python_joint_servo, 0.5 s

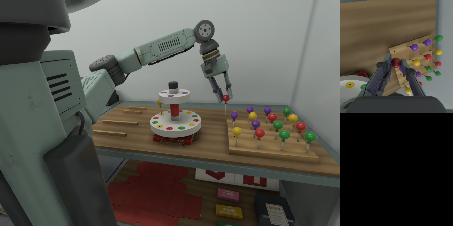R joints -12 104 74 87 69 86 123, 658 -378 140, -6 -35 -93, -38 -86 35, 24. Torso joints 605. Base. Camera 6 -255 335, 92 14 -38, 12 -99 -6
arm.servo_j([-0.210, 1.819, 1.293, 1.517, 1.204, 1.507, 2.152])
arm.gripper.move(0.024)
torso.move(0.605)
base.move(0.000, 0.000, 0.000)

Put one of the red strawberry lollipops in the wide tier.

arm.servo_j([-0.486, 1.819, 1.150, 1.660, 1.122, 1.600, 2.217])
arm.gripper.move(0.021)
